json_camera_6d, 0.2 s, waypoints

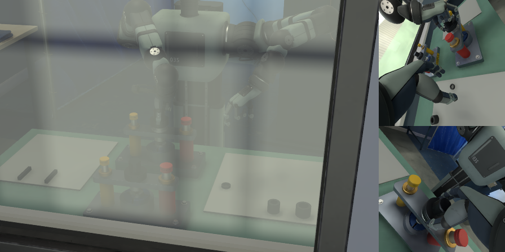R -93 -25 1702, -12 90 42, 7 -42 91, 53, tips 13 4 105, 20 70 105, 5 70 105, -8 36 47. L 150 -13 1642, 1 91 41, 92 -17 35, 56, tips 12 -5 105, 20 -73 105, 5 -73 105, -9 -34 55. Base. Camera 844, -1 -91 -42
{"right": {"position": [-0.093, -0.025, 1.702], "rotation": [-0.990, -0.139, 0.009, 0.066, -0.417, 0.906], "gripper": 0.053, "thumb": [0.013, 0.004, 0.105], "index": [0.020, 0.070, 0.105], "middle": [0.005, 0.070, 0.105], "ring": [-0.008, 0.036, 0.047]}, "left": {"position": [0.150, -0.013, 1.642], "rotation": [-0.385, -0.378, 0.842, 0.923, -0.166, 0.348], "gripper": 0.056, "thumb": [0.012, -0.005, 0.105], "index": [0.020, -0.073, 0.105], "middle": [0.005, -0.073, 0.105], "ring": [-0.009, -0.034, 0.055]}, "base": [0.000, 0.000, 0.000]}

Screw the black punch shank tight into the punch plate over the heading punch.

{"right": {"position": [-0.093, -0.023, 1.705], "rotation": [-0.987, -0.163, -0.002, 0.066, -0.410, 0.910], "gripper": 0.039, "thumb": [0.014, 0.024, 0.103], "index": [0.019, 0.061, 0.105], "middle": [0.005, 0.060, 0.103], "ring": [-0.008, 0.036, 0.047]}, "left": {"position": [0.151, -0.014, 1.642], "rotation": [-0.385, -0.377, 0.842, 0.923, -0.166, 0.348], "gripper": 0.056, "thumb": [0.012, -0.004, 0.105], "index": [0.020, -0.073, 0.105], "middle": [0.005, -0.074, 0.105], "ring": [-0.009, -0.033, 0.055]}, "base": [0.000, 0.000, 0.000]}
